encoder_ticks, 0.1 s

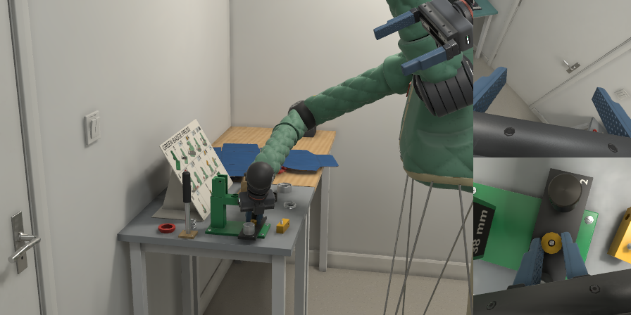R joints 61 25 -94 108 -134 106 148, 630 -32 41, 19 -41 -89, -90 -44 1, 24. L joints 154 9 72 128 90 96 -104, 219 763 703, 88 25 -40, 41 -82 41, 110. Torso joints 806. Base. Camera 234 1937 842, 21 -94 -28, -98 -22 -1
2747,2334,975,3274,527,3256,3734,24,3805,2151,2862,3506,3073,3139,867,110,806,0,0,2048

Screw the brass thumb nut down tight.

2720,2325,1016,3246,556,3297,3837,0,3805,2151,2862,3506,3073,3139,867,110,806,0,0,2048
